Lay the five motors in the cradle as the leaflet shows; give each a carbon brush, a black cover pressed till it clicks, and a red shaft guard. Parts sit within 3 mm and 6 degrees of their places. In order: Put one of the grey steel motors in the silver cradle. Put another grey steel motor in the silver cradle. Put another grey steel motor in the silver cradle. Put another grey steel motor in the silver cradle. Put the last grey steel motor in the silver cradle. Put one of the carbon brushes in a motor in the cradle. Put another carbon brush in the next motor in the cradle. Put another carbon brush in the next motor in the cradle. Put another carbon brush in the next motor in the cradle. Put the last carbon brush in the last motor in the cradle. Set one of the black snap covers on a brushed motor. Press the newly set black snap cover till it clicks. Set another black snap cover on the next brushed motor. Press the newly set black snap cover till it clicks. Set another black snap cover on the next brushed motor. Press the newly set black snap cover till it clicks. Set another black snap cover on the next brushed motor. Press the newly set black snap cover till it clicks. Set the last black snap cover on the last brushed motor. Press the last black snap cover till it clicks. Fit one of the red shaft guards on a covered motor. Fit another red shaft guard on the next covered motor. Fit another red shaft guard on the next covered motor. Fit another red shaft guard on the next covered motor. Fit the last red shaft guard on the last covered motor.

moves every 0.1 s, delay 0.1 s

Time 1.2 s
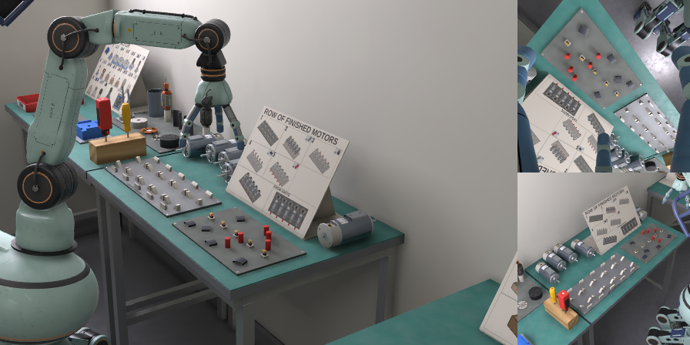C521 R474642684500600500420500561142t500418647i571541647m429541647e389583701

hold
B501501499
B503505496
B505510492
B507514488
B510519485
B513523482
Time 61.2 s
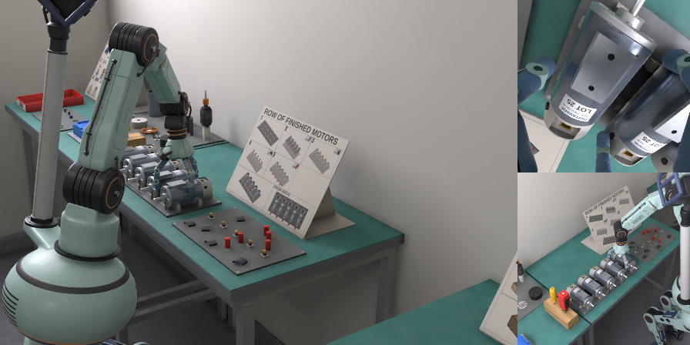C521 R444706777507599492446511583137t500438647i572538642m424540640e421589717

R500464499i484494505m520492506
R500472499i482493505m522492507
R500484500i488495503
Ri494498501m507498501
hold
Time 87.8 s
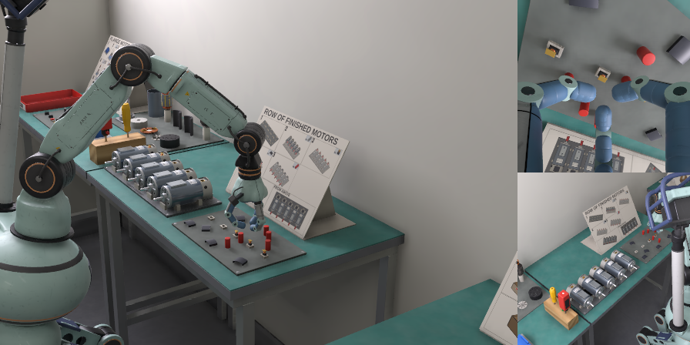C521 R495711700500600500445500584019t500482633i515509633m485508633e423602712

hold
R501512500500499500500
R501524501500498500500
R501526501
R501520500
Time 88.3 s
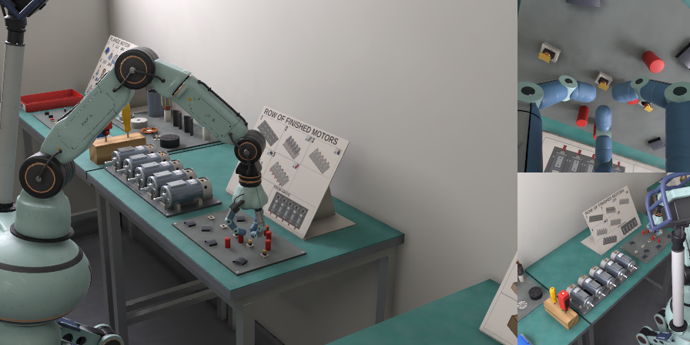C521 R496719700500600500444500583019t500482633i515509633m485508633e426605712

R500511500
hold
R500500500
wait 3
Rt500505500i495497500m505498500
hold
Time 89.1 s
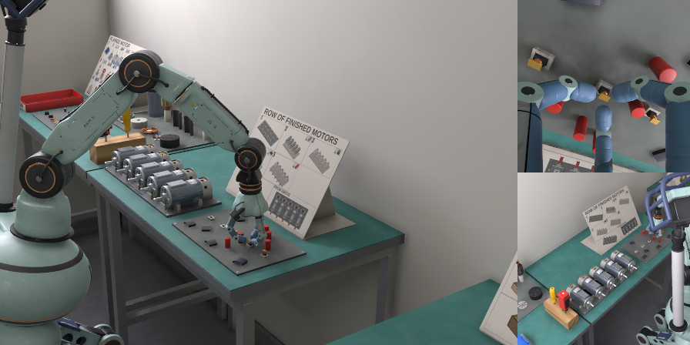C521 R496721700500600500444500583019t500483633i515509633m485508633e427606712

Rt500505500
Rt500505500i495497500m505497500
Rt500505500i495497500m504497500
Rt500505500m504497500
Rt500501499i497498498m502499498
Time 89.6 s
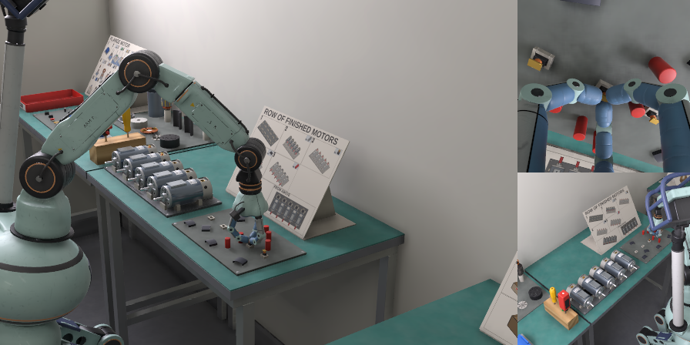C521 R496721700500600500444500583006t500490633i509506634m490506634e427606712

Rt500503496i495497494m505497495
R500497500
R500490500t500503498
R497481504i495497496
R493474511
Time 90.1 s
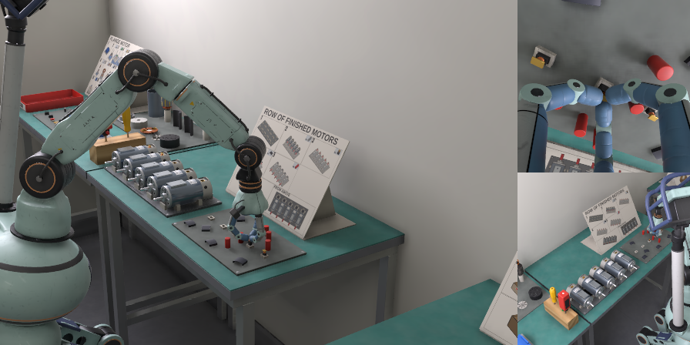C521 R496718700500600500444500583006t500490632i510506633m490506633e425604712

R488472522
R483476534
R479481542
R477485545
R477489546
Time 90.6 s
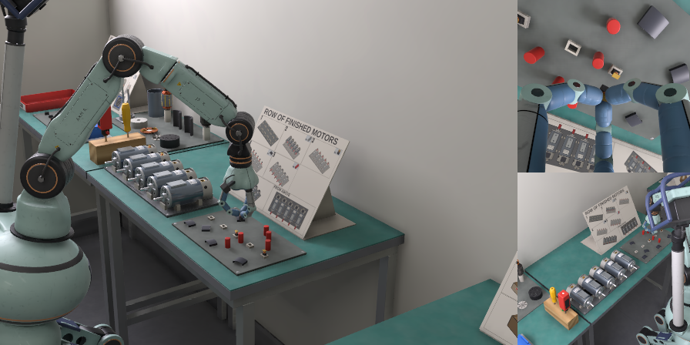C521 R487706716500600500444501583006t500490633i510505633m490505633e412595719

R477491547
R476493547
R476494546
R476495546
R476496546
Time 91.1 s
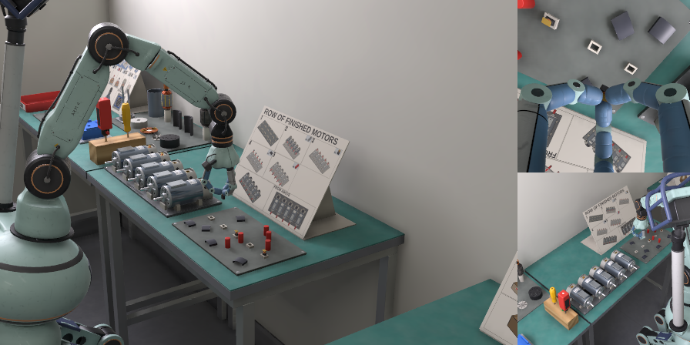C521 R474701742501600499444501583006t500490633i510505633m490505633e402590726

R476497547
R476498547502500501500
R476498547
R477498546
R476499547
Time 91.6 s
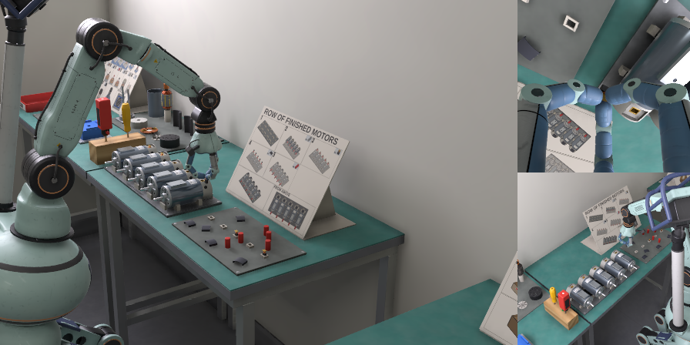C521 R461700767500600500444500583006t500490633i510505633m490505633e397589731

R476500548
R476500547i494498497m506498496
R477500546
R476500546
R476501547
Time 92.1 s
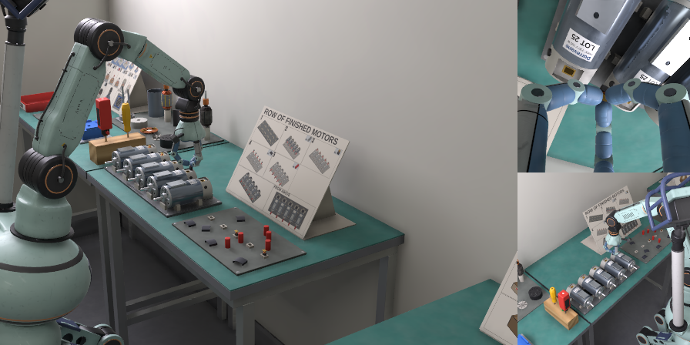C521 R447699793500600500444500583006t500490633i510505633m490506633e396592739

R477501547
R478501545
R480500538
R484500531501499501500
R490501520
